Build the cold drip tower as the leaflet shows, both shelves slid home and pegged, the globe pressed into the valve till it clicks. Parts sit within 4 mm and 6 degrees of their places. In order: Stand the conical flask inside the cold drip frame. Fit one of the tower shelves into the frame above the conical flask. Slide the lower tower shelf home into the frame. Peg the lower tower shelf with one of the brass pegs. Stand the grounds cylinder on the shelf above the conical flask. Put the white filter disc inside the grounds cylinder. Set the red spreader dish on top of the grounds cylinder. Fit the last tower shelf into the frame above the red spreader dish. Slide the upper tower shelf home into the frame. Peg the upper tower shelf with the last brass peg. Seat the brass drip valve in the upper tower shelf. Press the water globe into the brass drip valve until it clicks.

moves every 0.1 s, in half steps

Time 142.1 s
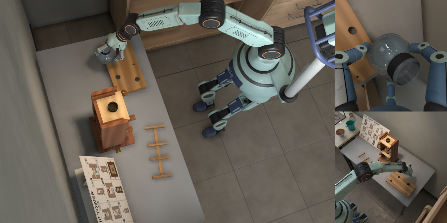C569 R490933464456589486420469552083t500450646i541523646m457524646e593835469

R480420433494488501500
R483422431494488501500
R484422433495488503500
R486422432495488503500
R487424434493488504500
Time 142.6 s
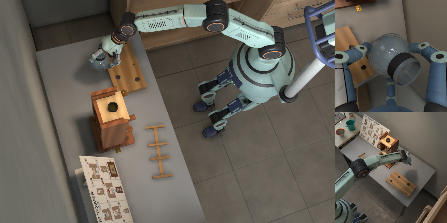C569 R485911445457587476415470544083t500450646i541523646m457524646e596832463

R490424434493488504500
R492422435496488505500
R494422434496488505500
R498422437496488505500m548476479
R502422436499490505500
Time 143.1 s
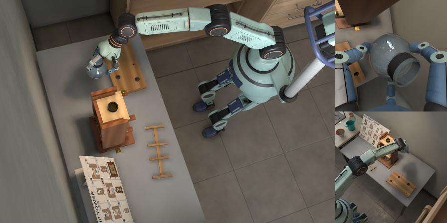C569 R483889427456584468412468536082t500450646i541523646m457525646e597830457

R505420437501490506500
R509420437501490506500
R516420435501490506500
R525426435499492503500
R533436430498494501500
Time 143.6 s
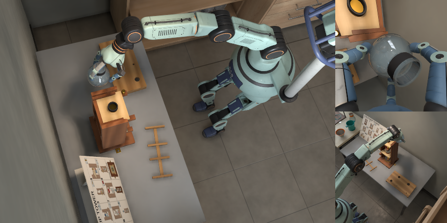C569 R489866406456583465411464528082t500450646i542523646m457525646e600828449

R535454429500494500500
R533478434503494498500
R540506430510492494500
R548526431517492493500
R548530444517492493500
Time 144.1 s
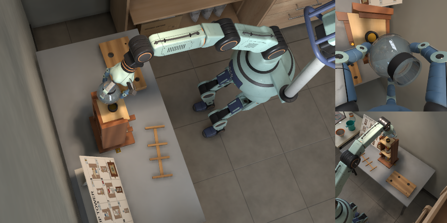C569 R499868390461587471408466519082t500450646i542523646m457525646e603828441

R543522463515494494500
R519526482510496497500
R497530488
R492522493
hold
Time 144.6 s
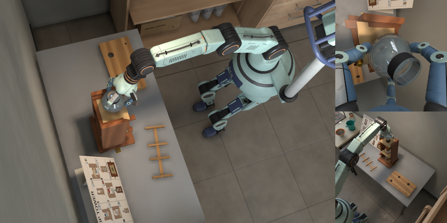C569 R502874385464590475407467514082t500450646i542523646m457525646e604829437

R501498502
hold
hold
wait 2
R499504503499500498500
R499512503498502497500
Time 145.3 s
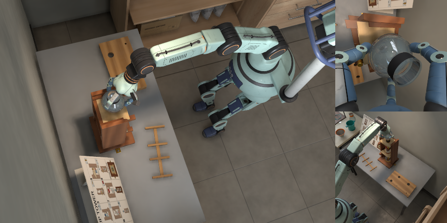C569 R502874386464590474407467514082t500450646i542523646m457525646e604829437

R499518503
R501522502
R500522500
R500518500
R500518500
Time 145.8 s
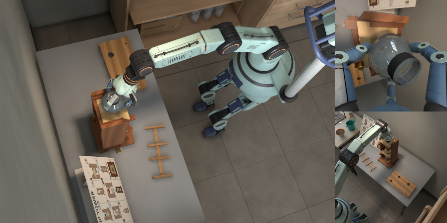C569 R502879386464590474407467516083t500450646i542523646m458525646e604828437

R500526500
R500532500
R497538499m545472479
R496536498
hold
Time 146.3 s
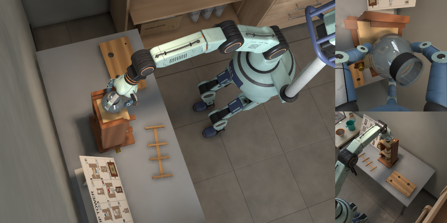C569 R503880386463589473407466516083t500452646i544525646m459527646e605827438

hold
R496522498
R496510498
R496498498
R499488498
R499486498500500500500
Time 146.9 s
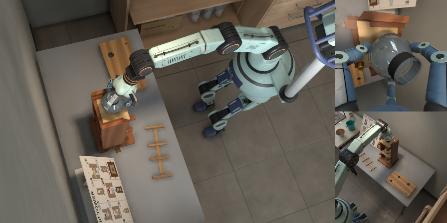C569 R502879386465590474407468515082t500450646i542523646m458524646e604829437

Rt500533492i456475480m546475479
hold
hold
R500506500
R501510502t500526495i465480488m537481488
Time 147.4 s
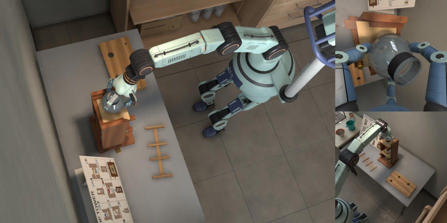C569 R502878386465590474407468516082t500450646i542523646m458524646e604828437

R501506502t500509499i487493498m513493498
Rt500499500i501500500m499500500
Rt500497500i502501500m497501500
Rt500495500i504502500m496502500
R500502500t500487500i512508500m488507500
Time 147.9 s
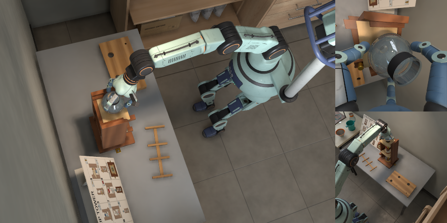C569 R502879386464590474407467516090t500446646i545524646m455526646e604828437

Rt500487500m490506500
Rt500494500i507505500
Rt500501500m499501500
hold
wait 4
R511474507
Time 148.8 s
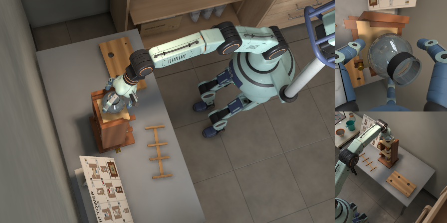C569 R502879386465590474407468515110t500437646i555531647m446531647e604828437

R522448515
R527436519
R529436522
R533448525
R542460529
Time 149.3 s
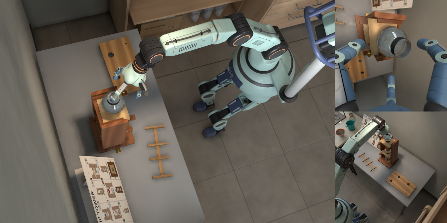C569 R511863392464590474407467516110t500437646i555531647m446531647e612818441

R554472538
R563478544
R558484540
R547488533
R524494518
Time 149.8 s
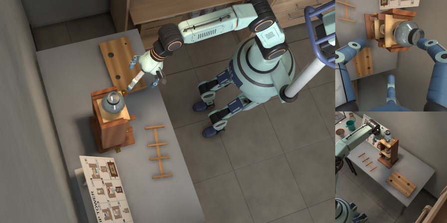C569 R525858402464589474407467516110t500437646i555531647m446531647e628803450

hold
hold
hold
R502500499
hold
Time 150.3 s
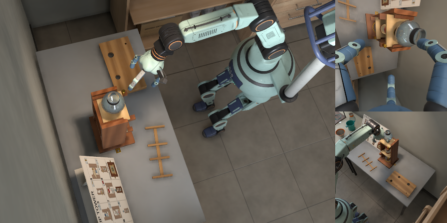C569 R525858402464590474407468516110t500437646i555531647m446531647e629803450

hold
hold
hold
hold
hold
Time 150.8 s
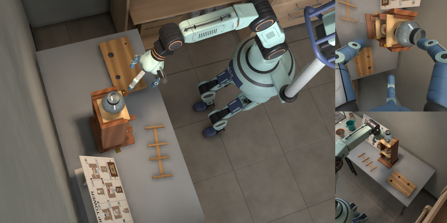C569 R525858402464590474407468516110t500437646i555531647m446531647e629803450

hold
hold
hold
hold
hold
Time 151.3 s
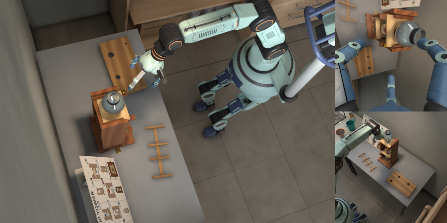C569 R525858402464590474407468516110t500437646i555531647m446531647e629803450

done
